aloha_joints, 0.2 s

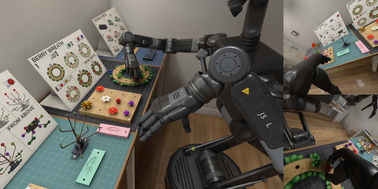R joints 66 50 -44 84 105 -100 -76, 479 -272 51, 0 0 -100, -30 95 0, 34, tips 15 22 124, 24 72 126, 6 71 125, -10 40 63, -22 40 57. L joints 101 77 -50 122 87 -100 43, 401 337 271, 0 0 -100, -100 0 0, 96, tips 15 12 123, 21 -106 124, 4 -106 125, -13 -107 122, -28 -104 102. Torso joints 196. Base. Camera 480 663 633, -4 -80 -61, -100 4 2
[1.767, 1.340, -0.868, 2.133, 1.526, -1.743, 0.742, 1.00, 0.015, 0.012, 0.123, 0.021, -0.106, 0.124, 0.004, -0.106, 0.125, -0.013, -0.107, 0.122, -0.028, -0.104, 0.102, 1.161, 0.867, -0.767, 1.471, 1.826, -1.754, -1.319, 0.36, 0.015, 0.022, 0.124, 0.024, 0.072, 0.126, 0.006, 0.071, 0.125, -0.010, 0.040, 0.063, -0.022, 0.040, 0.057, 0.196, 0.000, 0.000, 0.000]

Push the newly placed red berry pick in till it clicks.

[1.767, 1.341, -0.868, 2.133, 1.526, -1.743, 0.742, 1.00, 0.015, 0.012, 0.123, 0.021, -0.106, 0.124, 0.004, -0.106, 0.125, -0.013, -0.107, 0.122, -0.028, -0.104, 0.102, 1.168, 0.864, -0.767, 1.467, 1.827, -1.759, -1.315, 0.36, 0.015, 0.022, 0.124, 0.024, 0.071, 0.126, 0.007, 0.071, 0.125, -0.010, 0.040, 0.065, -0.022, 0.040, 0.058, 0.196, 0.000, 0.000, 0.000]
